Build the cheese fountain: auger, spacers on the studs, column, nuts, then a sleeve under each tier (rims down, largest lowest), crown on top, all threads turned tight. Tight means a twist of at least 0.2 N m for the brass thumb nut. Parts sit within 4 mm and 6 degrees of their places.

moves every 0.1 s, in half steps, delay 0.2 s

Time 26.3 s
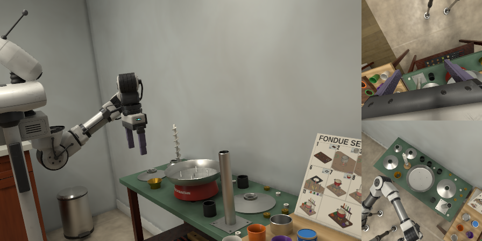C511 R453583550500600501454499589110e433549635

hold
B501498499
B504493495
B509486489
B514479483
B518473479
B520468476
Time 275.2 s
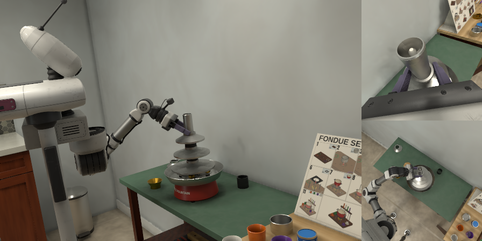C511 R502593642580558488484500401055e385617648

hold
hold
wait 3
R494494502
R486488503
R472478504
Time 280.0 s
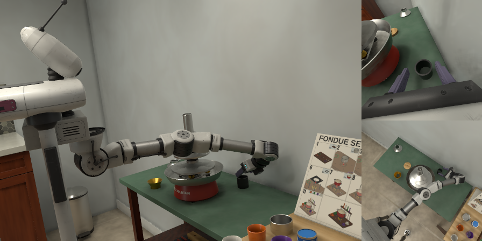C511 R557648645461559571588500548066e491593601

R497510508
R495522515
R493534520
R492538518500500500471
R494532513
R497522508
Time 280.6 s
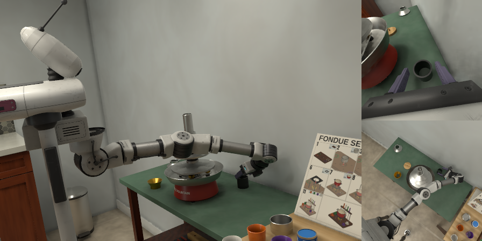C511 R556652648462559571588500548066e491596602

hold
R500504500
hold
hold
hold
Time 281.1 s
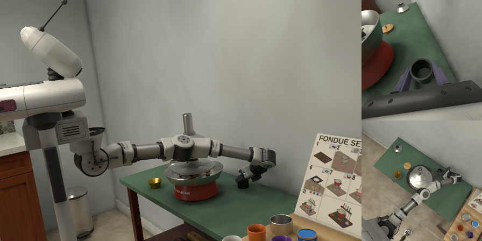C511 R555657650462559571588500548050e491599602

hold
R500492500
R500480500
R500458500502502499500
R496440501500506500500
R492420501500514500500
R484406504500520500500
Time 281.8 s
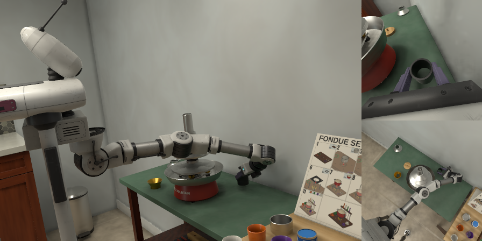C511 R555652649463559572589500546050e490595604

R477400502500528500500
R473402502500532500500
R470404499500536500500
R469406497501536502500
R467406493501536502500
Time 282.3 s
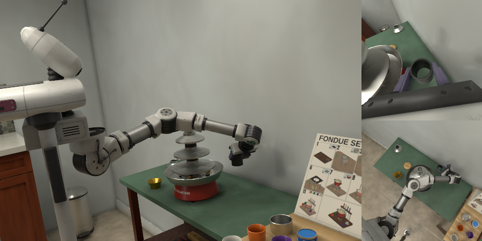C511 R550627650481559578597499524050e477572621

R467404491500534500500
R463402488500532500500e418448538
R460400485500528500500e420476544
R458398486500526500500e424490542
R457396484500524500500e429486532
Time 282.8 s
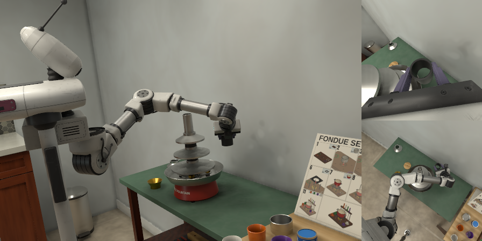C511 R541602647506559581600500493050e456552632

R454396481500522500500e429476521
R452398480500522500500e434484519
R445402480500522500500e432486518
R439408481500520500500e425480512
R428420485500520500500e416480509
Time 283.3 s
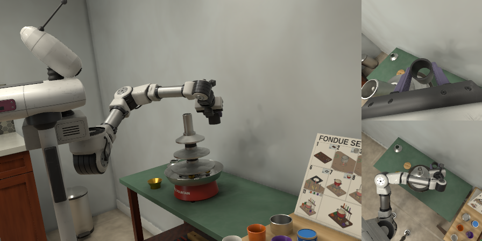C511 R529575642524559577596500471050e437547640

R418436489501522502500e407494514
R418466497501520502500
R422492504498518501500
R439510508498512501500
R454516509498508501500
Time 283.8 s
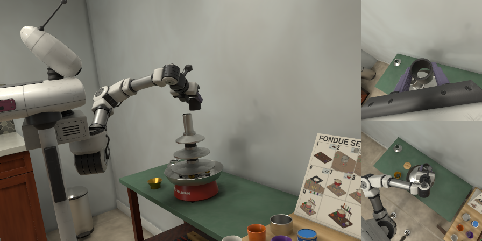C511 R509559639538559572588500453050e414545644

R472514506500504500500
R486510503500502500500
hold
R498502501
hold
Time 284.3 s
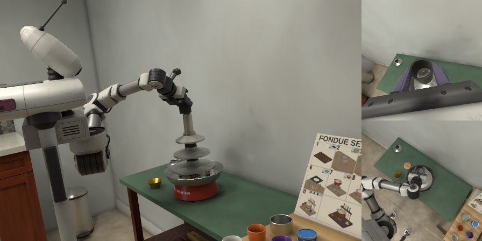C511 R500562641542559569585500448050e401551647

hold
hold
R504502509
R507504519
R508508521
R506512517
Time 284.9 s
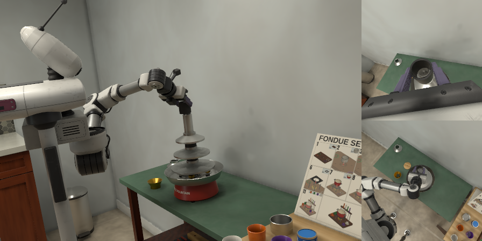C511 R500562641542559569585500448050e401552647

R504514509
R501516504
R500520500
R500528500
R500546500
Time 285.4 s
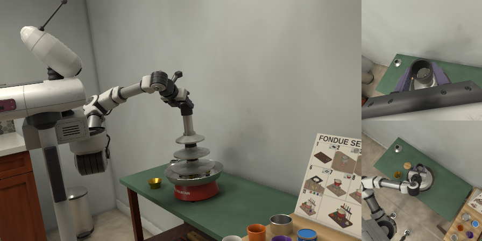C511 R501565645542559569585500448050e400554648

R500564500
R500570500
R500566500
R500548500
R500528500
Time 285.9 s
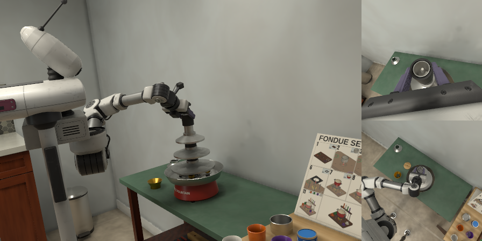C511 R501578645542559569585500448050e399559650

R500512500
hold
hold
R500504500500500500514
hold
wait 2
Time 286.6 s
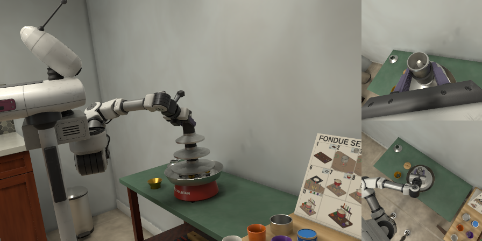C511 R501585645542559569585500448050e399562651

hold
hold
hold
hold
R496494495
R491488488
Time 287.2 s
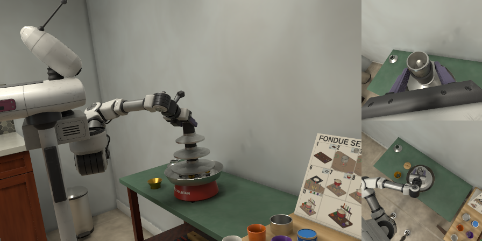C511 R501585645542559569585500448064e399562651

R484476476
R479464467498500501506
R467450470
R453442479
R434454506498500501500
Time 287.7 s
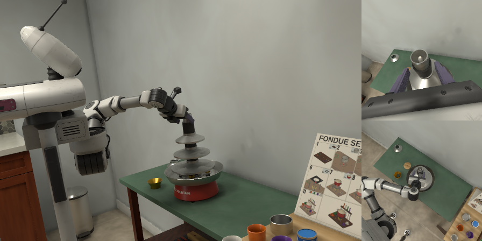C511 R497579639542559569585500448064e399559650

R421474535e402512480
R423502566496498501500e383526474
R431526587e394548474
R448548599499496503500
R463560604
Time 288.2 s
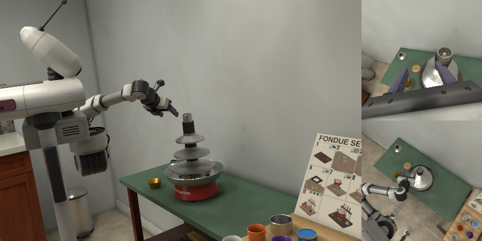C511 R480573647541561568586499448070e379560645

R480568604500498500500
R491574604
R501578603502498499500
R507580602502496499500
R511580601502496499500
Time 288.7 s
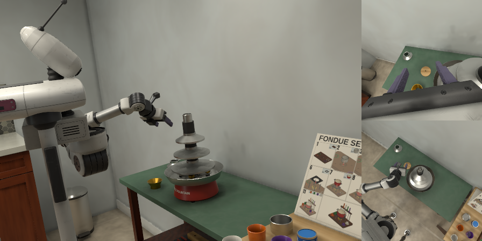C511 R473590675540562568586500450070e364579643

R512580598504498499500
R512582598504498499500
R512582598502496499500e521544509
R510582599502496499500e525540510
R508582598502496499500e527542509
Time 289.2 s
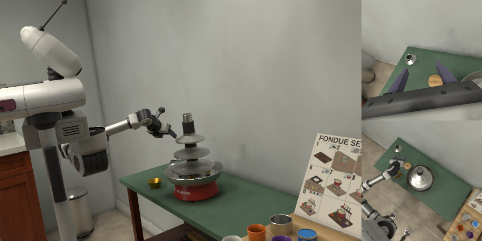C511 R475611701538560570588500452070e365594644

R504582599501496497500e529542508
R504582599502496499500e534536510
R499580599502496499500
R499578597502496499500
R498572591502496499500
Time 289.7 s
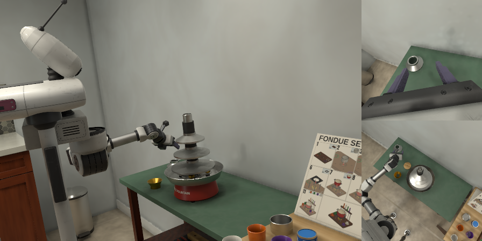C511 R476633727536559572589500455070e372604646

R499566580500496500500
R498552563500496500500
R499536548
R501522530502498499500
R500512517
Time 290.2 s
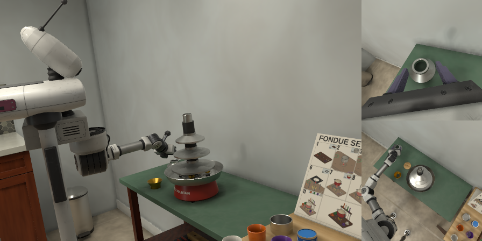C511 R475649748534559573591500458070e383612649

R502504506
R501500502
hold
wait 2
R503506507
R507512512
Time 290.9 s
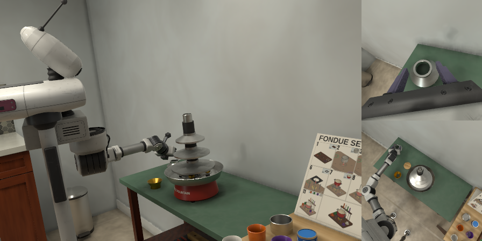C511 R475652751533559574591500459070e386613649

R508520516
R509524518498498501470
R507522512
R503514507500500500500
hold
